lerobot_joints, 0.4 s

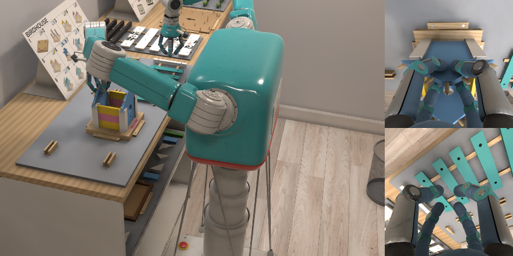R joints 77 101 -75 126 101 -79 29, 348 -409 143, 0 0 -100, 98 21 0, 24, tips 0 -19 123, 18 0 123, 0 18 123, -18 0 123. L joints 109 18 -92 65 -66 80 20, 489 -29 155, -1 0 -100, 70 -71 -1, 13, tips 0 13 123, 13 0 123, 0 -13 123, -13 0 123. Torso joints 391. Base. Camera -193 1414 1083, 19 -80 -57, -97 -26 4
{"right_j1.pos": 76.6, "right_j2.pos": 101.3, "right_j3.pos": -74.5, "right_j4.pos": 125.7, "right_j5.pos": 101.3, "right_j6.pos": -79.2, "right_j7.pos": 28.9, "right_grip.pos": 19, "right_thumb_x.pos": 0.0, "right_thumb_y.pos": -18.7, "right_thumb_z.pos": 122.9, "right_index_x.pos": 18.3, "right_index_y.pos": 0.0, "right_index_z.pos": 122.8, "right_middle_x.pos": 0.0, "right_middle_y.pos": 18.3, "right_middle_z.pos": 123.1, "right_ring_x.pos": -18.5, "right_ring_y.pos": 0.0, "right_ring_z.pos": 122.8, "left_j1.pos": 109.2, "left_j2.pos": 17.6, "left_j3.pos": -92.1, "left_j4.pos": 65.1, "left_j5.pos": -66.3, "left_j6.pos": 79.9, "left_j7.pos": 20.1, "left_grip.pos": 10, "left_thumb_x.pos": 0.0, "left_thumb_y.pos": 13.3, "left_thumb_z.pos": 123.2, "left_index_x.pos": 13.3, "left_index_y.pos": 0.0, "left_index_z.pos": 123.3, "left_middle_x.pos": 0.0, "left_middle_y.pos": -13.3, "left_middle_z.pos": 123.4, "left_ring_x.pos": -13.0, "left_ring_y.pos": 0.0, "left_ring_z.pos": 123.5, "t1.pos": 391.2, "forward.pos": 0.0, "left.pos": 0.0, "turn_left.pos": 0.0}

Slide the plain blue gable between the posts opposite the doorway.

{"right_j1.pos": 76.6, "right_j2.pos": 101.3, "right_j3.pos": -74.5, "right_j4.pos": 125.7, "right_j5.pos": 101.4, "right_j6.pos": -79.2, "right_j7.pos": 28.9, "right_grip.pos": 19, "right_thumb_x.pos": 0.0, "right_thumb_y.pos": -18.8, "right_thumb_z.pos": 122.9, "right_index_x.pos": 17.7, "right_index_y.pos": 0.0, "right_index_z.pos": 122.8, "right_middle_x.pos": 0.0, "right_middle_y.pos": 17.8, "right_middle_z.pos": 123.1, "right_ring_x.pos": -18.0, "right_ring_y.pos": 0.0, "right_ring_z.pos": 122.7, "left_j1.pos": 109.1, "left_j2.pos": 17.6, "left_j3.pos": -92.1, "left_j4.pos": 65.1, "left_j5.pos": -66.3, "left_j6.pos": 79.9, "left_j7.pos": 20.1, "left_grip.pos": 21, "left_thumb_x.pos": 0.0, "left_thumb_y.pos": 20.6, "left_thumb_z.pos": 123.0, "left_index_x.pos": 20.3, "left_index_y.pos": 0.0, "left_index_z.pos": 122.6, "left_middle_x.pos": 0.0, "left_middle_y.pos": -21.0, "left_middle_z.pos": 123.2, "left_ring_x.pos": -20.2, "left_ring_y.pos": 0.0, "left_ring_z.pos": 123.4, "t1.pos": 391.2, "forward.pos": 0.0, "left.pos": 0.0, "turn_left.pos": 0.0}
